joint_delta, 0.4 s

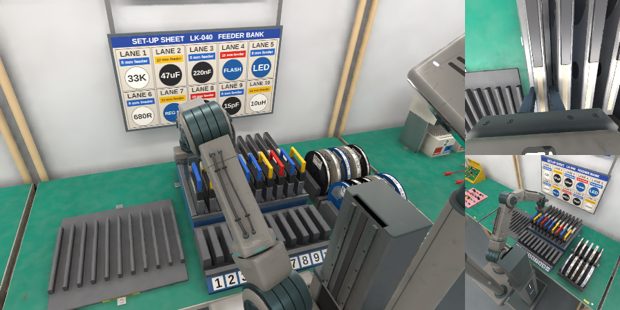R joints 73 41 -20 85 15 57 -5, 94 -581 99, 0 0 -100, -100 5 0, 27. Torso joints 493. Base. Camera 283 298 827, -30 -76 -58, -94 35 3

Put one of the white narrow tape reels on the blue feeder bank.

R498488496490495523503500
